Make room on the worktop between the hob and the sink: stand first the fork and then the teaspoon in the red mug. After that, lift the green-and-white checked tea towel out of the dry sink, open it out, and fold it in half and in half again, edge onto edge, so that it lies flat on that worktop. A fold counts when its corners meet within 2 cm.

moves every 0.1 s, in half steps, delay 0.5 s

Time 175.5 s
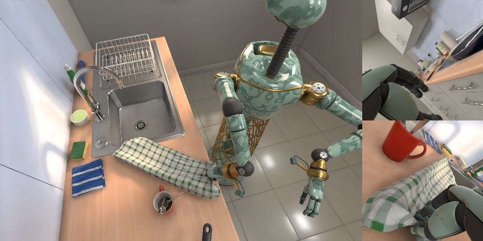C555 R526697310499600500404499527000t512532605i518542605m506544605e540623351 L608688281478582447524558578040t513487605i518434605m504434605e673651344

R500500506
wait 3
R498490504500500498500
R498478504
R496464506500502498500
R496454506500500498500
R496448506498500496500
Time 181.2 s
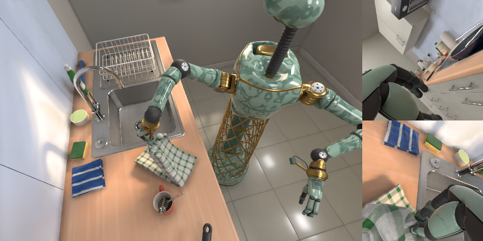C555 R460674344530595489411532533000t512532605i518542605m506544605e495615391 L608688281478582447524558578040t513487605i518434605m504434605e673651344

R479560517498500498500
R483554515
R487546511498500500500
R494536508
R498526508
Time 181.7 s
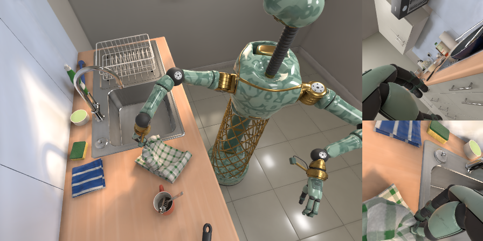C555 R451690348535593488413537533000t512532605i518542605m506544605e489625390 L608688281478582447524558578040t513487605i518434605m504434605e673651344

R502512506
R504502504
hold
hold
hold
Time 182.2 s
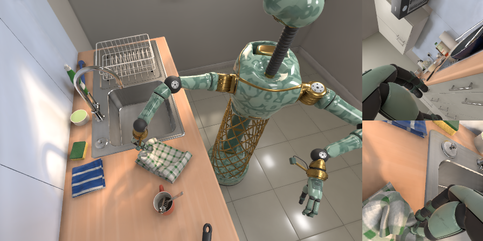C555 R447702351536592487414538533000t512532605i518542605m506544605e487632389 L608688281478582447524558578040t513487605i518434605m504434605e673651344

hold
hold
R508496502
R510496501
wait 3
R510490501
R518478497500500502500
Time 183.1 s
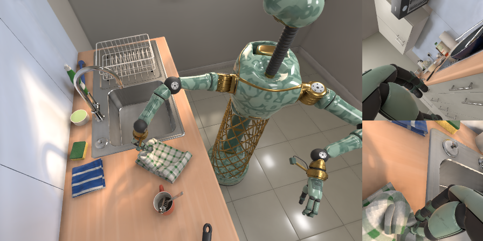C555 R447702350535593487414538533000t512532605i518542605m506544605e487632389 L608688281478582447524558578040t513487605i518434605m504434605e673651344

R527466492502500504500
R535456488
R543448483502498504500
R549442481502498504500e520456493
R551440481502498504500e525454489
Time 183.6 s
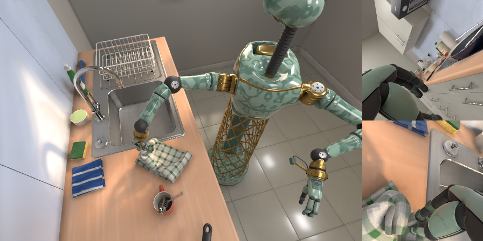C555 R449700350535593487413537533000t512532605i518542605m506544605e488630389 L608688281478582447524558578040t513487605i518434605m504434605e673651344

R551440479502498504500
R553442477502498504500
R553444477502498506500
R556446475502500506500
R558448473502498504500
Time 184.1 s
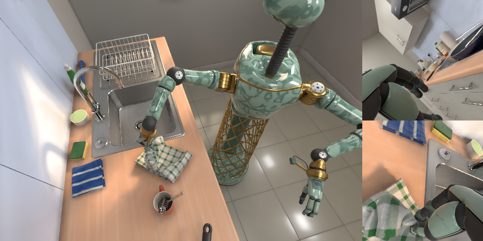C555 R460686344531594489411533533000t512532605i518542605m506544605e492618390 L608688281478582447524558578040t513487605i518434605m504434605e673651344

R558448473502498504500
R558450473502498504500
R560454474502498504500
R562458472502498504500
R564464470502498504500
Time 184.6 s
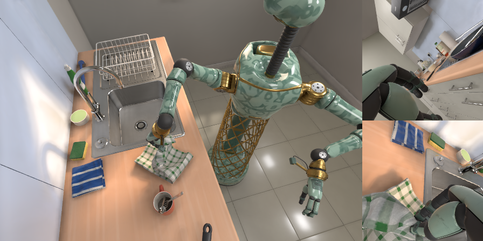C555 R474671337526596491409527532000t512532605i518542605m506544605e500609387 L608688281478582447524558578040t513487605i518434605m504434605e673651344

R566468468502498506500
R566470468
R566472470500498504500
R558478473500498504500
R547480477500498502500
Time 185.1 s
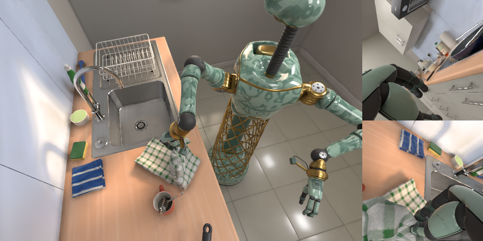C555 R490659328521598494407522531000t512532605i518542605m506544605e511603380 L608688281478582447524558578040t513487605i518434605m504434605e673651344

R535484484502500502500
R523490491
R510496499
hold
hold
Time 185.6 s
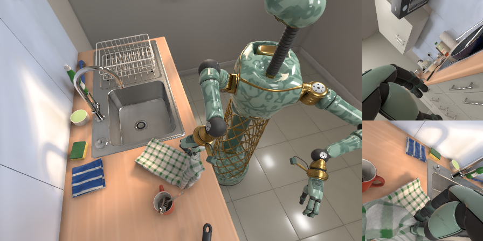C555 R507651319516598495406517529000t512532605i518542605m506544605e522601372 L608688281478582447524558578040t513487605i518434605m504434605e673651344

hold
R500502504
hold
hold
hold
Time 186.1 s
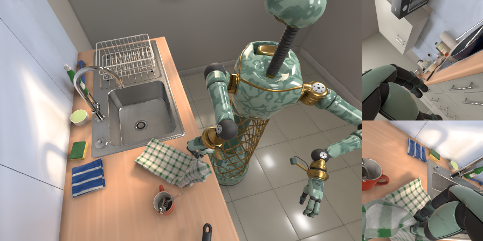C555 R510650318516599496406516530000t512532605i518542605m506544605e525602370 L608688281478582447524558578040t513487605i518434605m504434605e673651344

hold
R496510506e504504494
R494522508498500498500e500504496
R489532511
R483538513498500498500
R475538517498500496500
R469534520498502496500
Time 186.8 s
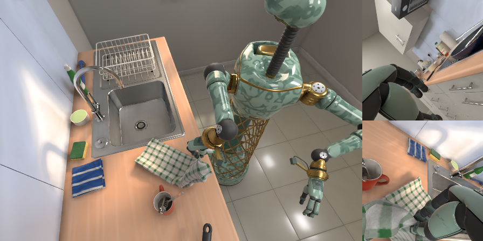C555 R510651318516599496406516530000t512532605i518542605m506544605e525602370 L608688281478582447524558578040t513487605i518434605m504434605e673651344

R467530522498502496500
R464528524
R465528522500500496500
R467526520498502496500
R473520518498502498500
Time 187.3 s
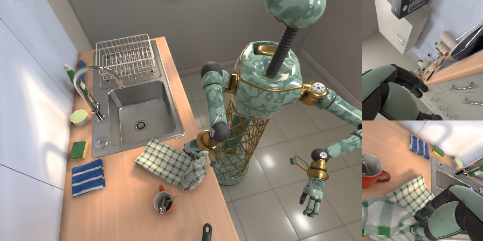C555 R506660320518598494406519530000t512532605i518542605m506544605e520602373 L608688281478582447524558578040t513487605i518434605m504434605e673651344

R481514515
R491508509
R498502504500500500500
R502500502
hold
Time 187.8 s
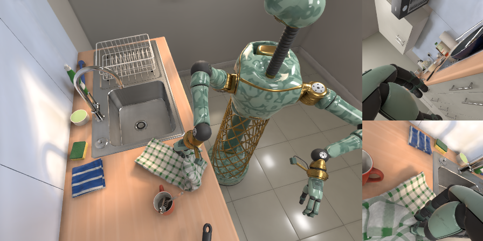C555 R497667325522597493408523531000t512532605i518542605m506544605e512604377 L608688281478582447524558578040t513487605i518434605m504434605e673651344

hold
hold
hold
hold
hold
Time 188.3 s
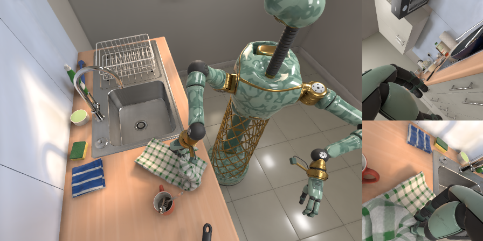C555 R495669326522597493408523531000t512532605i518542605m506544605e511604377 L608688281478582447524558578040t513487605i518434605m504434605e673651344

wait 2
R492502508500500498500
R481504513
R471506518498502498500
R462510524498502496500
R456512527498500496500
R452512527498500496500
R454516527498502496500
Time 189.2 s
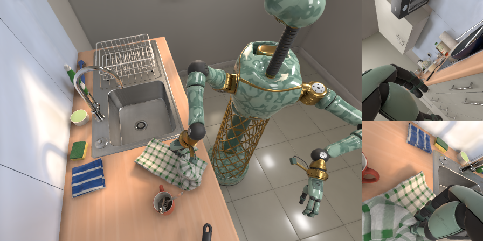C555 R494669327523597493408524531000t512532605i518542605m506544605e510605378 L608688281478582447524558578040t513487605i518434605m504434605e673651344

R456520525498502496500
R458524526
R460528524498502498500
R462532524498502496500
R464534524498502496500e484522499
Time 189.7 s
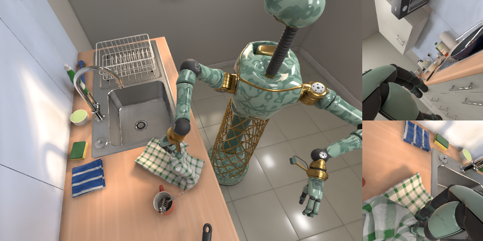C555 R482672333527596491409528532000t512532605i518542605m506544605e502608384 L608688281478582447524558578040t513487605i518434605m504434605e673651344

R467534522
R469534522498500498500
R469536522498502496500
R469538520
R469540518500500498500
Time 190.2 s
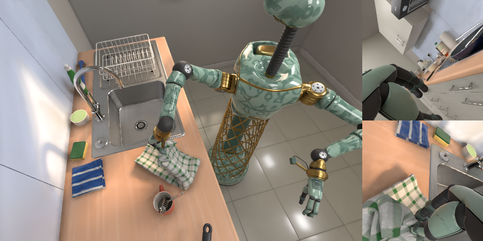C555 R470680339531594489411533533000t512532605i518542605m506544605e496614387 L608688281478582447524558578040t513487605i518434605m504434605e673651344

R471540518
R475536519498502500500
R479532517498502500500
R483526513
R489518511500500500500
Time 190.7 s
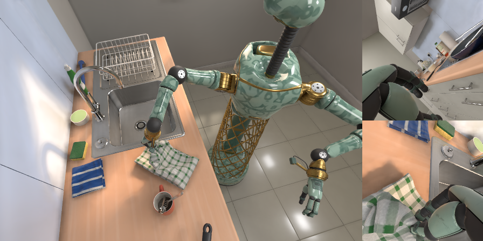C555 R461690344534593488413536533000t512532605i518542605m506544605e491621388 L608688281478582447524558578040t513487605i518434605m504434605e673651344

R498508508
hold
R504498502
hold
hold
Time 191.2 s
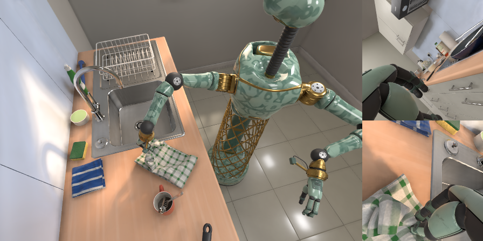C555 R454700347535593487414537534000t512532605i518542605m506544605e489628388 L608688281478582447524558578040t513487605i518434605m504434605e673651344

R500504506498500498500
R494512508498500496500
R489516511498500494500
R487520513496500494500
R487522513496500494500
R487520513498500496500
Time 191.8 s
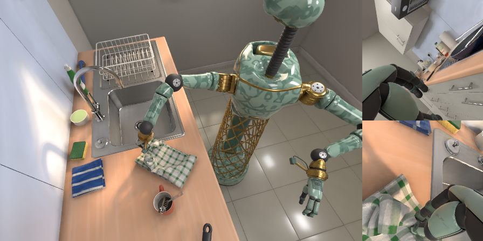C555 R453701348536592487414538533000t512532605i518542605m506544605e489629388 L608688281478582447524558578040t513487605i518434605m504434605e673651344

R491516511498500496500
R496512508
R498506506498500498500
hold
hold
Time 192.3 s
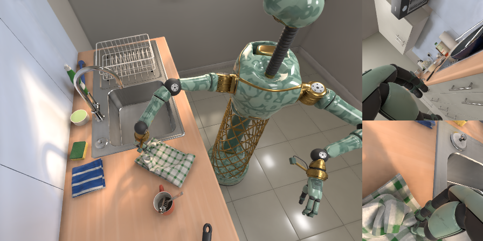C555 R448707350541590485416544533000t512532605i518542605m506544605e487635388 L608688281478582447524558578040t513487605i518434605m504434605e673651344

hold
R504496504
R502496504t504528486i497483491m498493496
R502496504t502510495i499498498m498502499
Rt501492499i499513500m498512500
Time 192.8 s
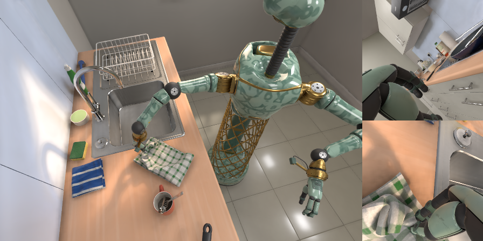C555 R447709351543589484417546532000t512532605i518542605m506544605e487638387 L608688281478582447524558578040t513487605i518434605m504434605e673651344

Rt501487500i499515500m500513500
Rt501485500i499516499m500513500
Rt500492501i500508500m500506501
Ri500502500m500502500
Rm500499500
Rt500501500m500499500
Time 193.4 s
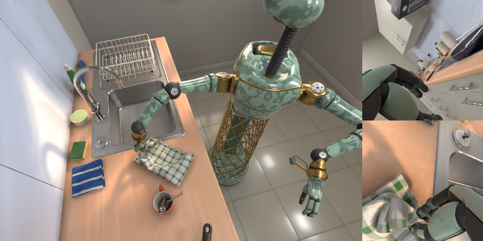C555 R447708351543589484417546532013t512527604i518552605m503554605e487638387 L608688281478582447524558578040t513487605i518434605m504434605e673651344

hold
R502498504502500504500
R500496508504500508500
R498496508503500510500
R495496510503500512500
R493496510505500512500
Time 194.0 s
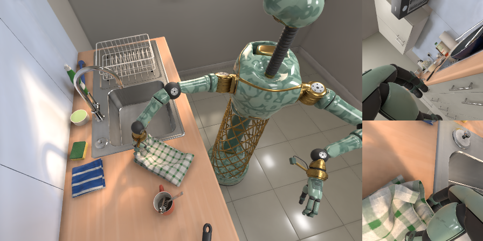C555 R447708351543589484417546532027t512520605i518559605m503559605e487638387 L608688281478582447524558578040t513487605i518434605m504434605e673651344

R493496510505500512500
R491496509505498514500
R491494511505498516500
R491492511505496516500
R491488511505496516500
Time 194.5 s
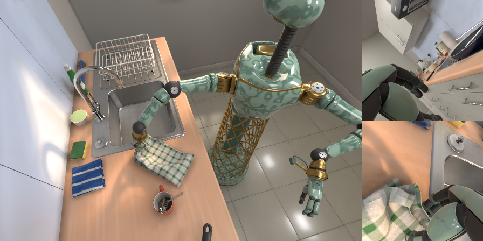C555 R444708352535593487414538533027t512520605i518559605m503559605e487636387 L608688281478582447524558578040t513487605i518434605m504434605e673651344

R495480510505492514500
R502468508505488514500
R508454506503484514500e512456507
R512440507503480514500e515448513
R512442507503480512500
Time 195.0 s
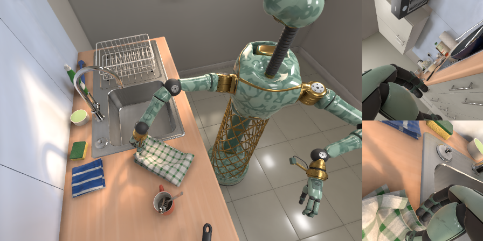C555 R440707355522597492408523533027t512520605i518559605m503559605e488633387 L608688281478582447524558578040t513487605i518434605m504434605e673651344

R510456507503484510500
R508474504502492506500
R504490502
hold
hold
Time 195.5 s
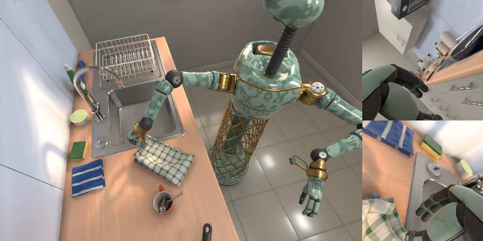C555 R440696356509600498402509520027t512520605i518559605m503559605e491621392 L608688281478582447524558578040t513487605i518434605m504434605e673651344

R518504497500500502500t500499500i500501500m500501500
R535508492502502502500t500490500i500510500m500510500
R551512485502504504500t500482500i500518500m500517500
R567518478500506506500i500515500m500515500
R576526475500508506500
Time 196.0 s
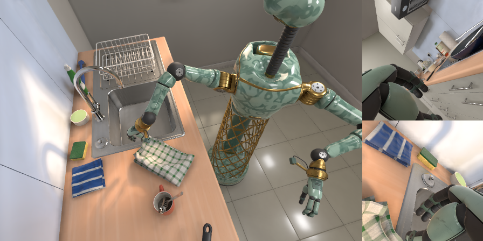C555 R441691356506600499401506515027t512520605i518559605m503559605e492619393 L608688281478582447524558578040t513487605i518434605m504434605e673651344

R574530474502508506500
R561532480502506504500
R549532485500504502500
R537536490
R530540494
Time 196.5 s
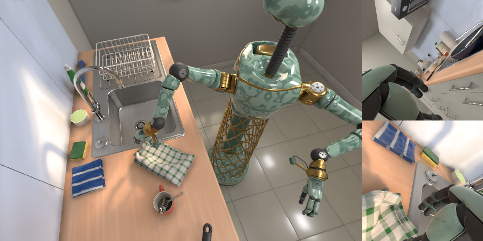C555 R453695352502600500402502518058t512504605i518575606m503575605e497615385 L608688281478582447524558578040t513487605i518434605m504434605e673651344

R522536495
R516528495
R510514499
R504504502
R502500504500502500500
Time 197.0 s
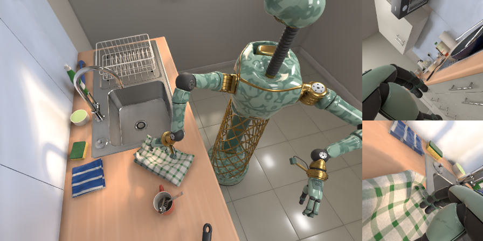C555 R467705346498600501402498522062t512502605i518576605m503576605e501618373 L608688281478582447524558578040t513487605i518434605m504434605e673651344

hold
hold
hold
hold
R500500502
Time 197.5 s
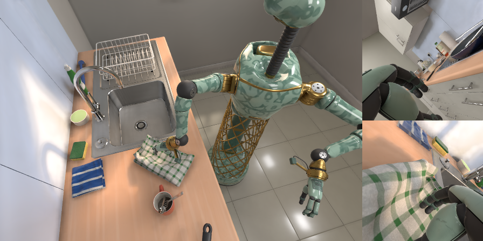C555 R470710345499600501403498522062t512502605i518576605m503576605e501621371 L608688281478582447524558578040t513487605i518434605m504434605e673651344

R498500502
hold
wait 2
R502502504
R502506502
R502510502
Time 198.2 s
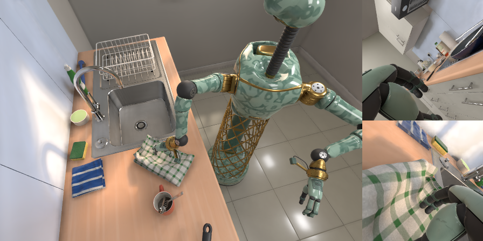C555 R469710345499600501403498523062t512502605i518576605m503576605e501621371 L608688281478582447524558578040t513487605i518434605m504434605e673651344

R502510502
R502510502
R502510502
R502500502
hold
R500502502
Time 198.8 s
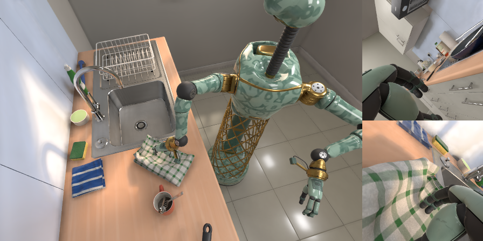C555 R469712345499600501403498523062t512502605i518576605m503576605e501622370 L608688281478582447524558578040t513487605i518434605m504434605e673651344

hold
Rt501501500
hold
R500500502
R488500497498492500500
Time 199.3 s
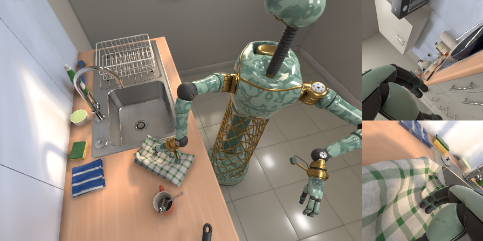C555 R469712345499600501403498523062t512502605i518577605m503577605e501623370 L608688281478582447524558578040t513487605i518434605m504434605e673651344

R475500490498484500500
R465500486500480500500
R461502484500476500500
R459502483500474500500
R457502483500474500500
R457502481498474502500
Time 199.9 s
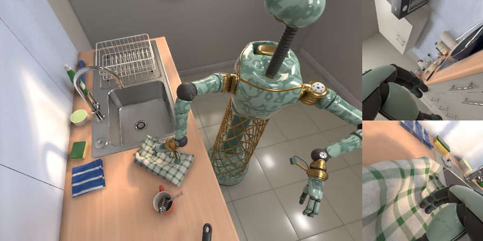C555 R468712344499600500402499519062t513502605i518577605m503577605e500623371 L608688281478582447524558578040t513487605i518434605m504434605e673651344

R457502481498474502500
R457502481498474500500
R457502479498474500500
R457502481500474500500m500501500
R457502481500474500500
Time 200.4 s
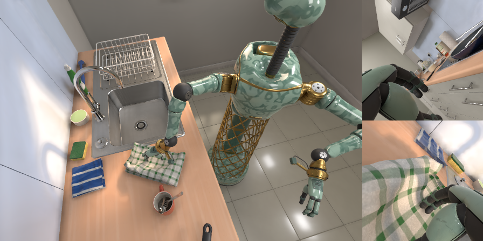C555 R456712339499600500400499495062t513502605i518577605m503576605e496627373 L608688281478582447524558578040t513487605i518434605m504434605e673651344

R457502481498474500500t501501499
R459502481498474500500
R463502486498476502500
R471502488498480502500
R484502495t500501501
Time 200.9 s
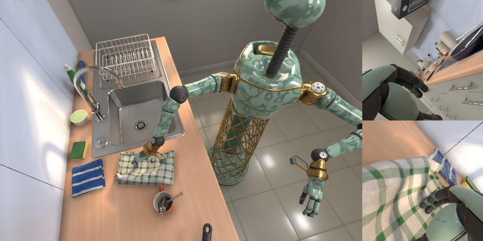C555 R444712333499600500404500471062t513502605i518577605m503576605e492636376 L608688281478582447524558578040t513487605i518434605m504434605e673651344

R500502502500496500500t499501501
R506502502
Rm500501501
hold
hold
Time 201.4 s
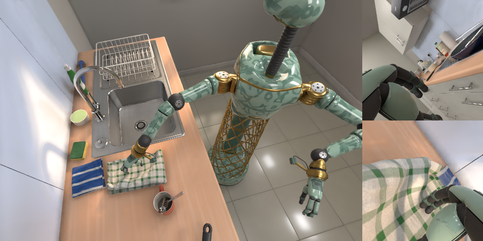C555 R433712328499600499413498451062t514502604i518577605m503576605e491649377 L608688281478582447524558578040t513487605i518434605m504434605e673651344

R516502503t498501500
R526502504
R532502504
R536502504500502498500m501499500
R536502504t501499500
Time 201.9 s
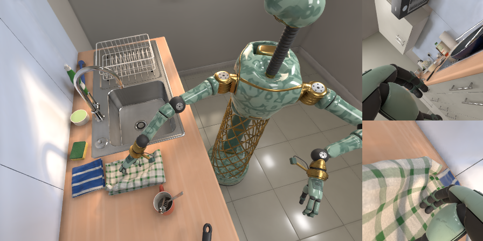C555 R433712328498600499413498450062t513502604i518577605m503577606e491650377 L608688281478582447524558578040t513487605i518434605m504434605e673651344

R534502504m500498499
R524502503
hold
Rt501499500
Rt502499500
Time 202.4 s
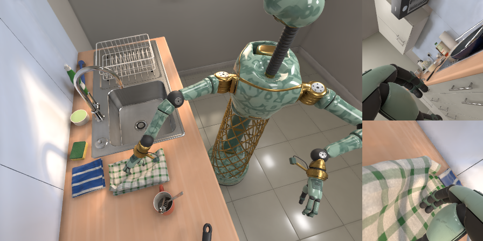C555 R439712328499600499413498451061t511503604i518577605m504578606e490641379 L608688281478582447524558578040t513487605i518434605m504434605e673651344

Rt502498500
R506492504
R506478504
R504464508
R499454516498502502500t499500500
R486452531498504506500t499501500
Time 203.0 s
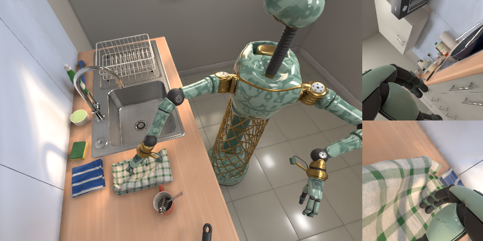C555 R441712328499600499413499451062t512502604i518577605m503577605e490639379 L608688281478582447524558578040t513487605i518434605m504434605e673651344

R473454548495506510500
R466456560495508510500
R462456562495508510500
R469462552495506510500
R480472539498504508500
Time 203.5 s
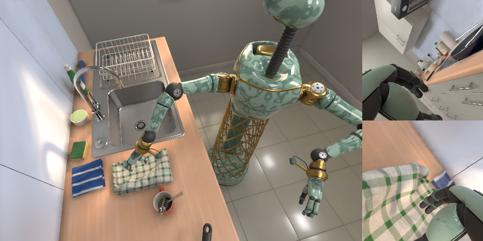C555 R439703331497600498412497452063t513501604i518577605m503576605e489633384 L608688281478582447524558578040t513487605i518434605m504434605e673651344

R491484521500504504500
R500494508500502502500
hold
hold
hold
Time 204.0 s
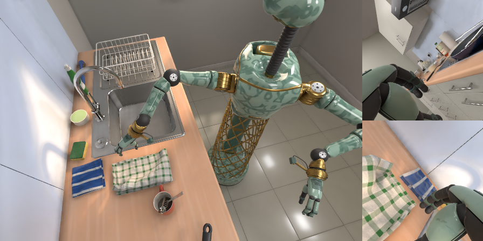C555 R429693345489599494410487458062t513502604i518577605m503576605e486629398 L608688281478582446524558578040t513487605i518434605m504434605e673651344

hold
R506496504
R508496506
hold
hold
hold
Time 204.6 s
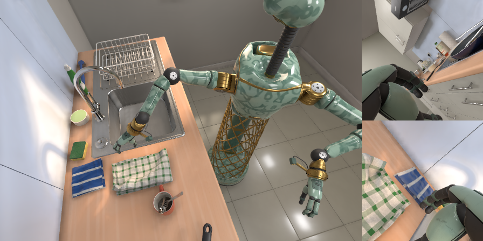C555 R429692346488599494410487458062t513502604i518577605m503576605e486629398 L608688281478582447524558578040t513487605i518434605m504434605e673651344

Rt506503501i500503499m500501501
Rt527517499i501515496m500510501
Rt544539488i503525491m500526498
Rt541558473i504535482m500543486
Rt513565462i504528482m500536484
Rt489551468i502516487m500521487
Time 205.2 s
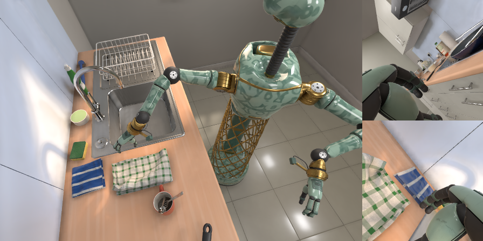C555 R429692346488599494410487458062t514503605i518577605m503577605e487628399 L608688281478582447524558578040t513487605i518434605m504434605e673651344

Rt482528482i501506494m500509492
Rt488510495i500503496m500506494
Rt494503499
R506506502502502502500t497501500i500501499
R508522498508502502500i500500499
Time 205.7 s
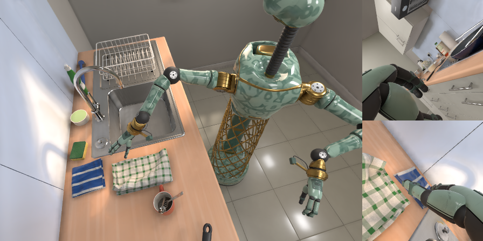C555 R429692346488599494410487458031t560576569i522618585m503623592e487628399 L608688281478582447524558578040t513487605i518434605m504434605e673651344

R510542493516504503500t500501499i500501499
R513560491520506505500i500502498
R513564491520506505500
R510554493516504505500
R510544499508502502500
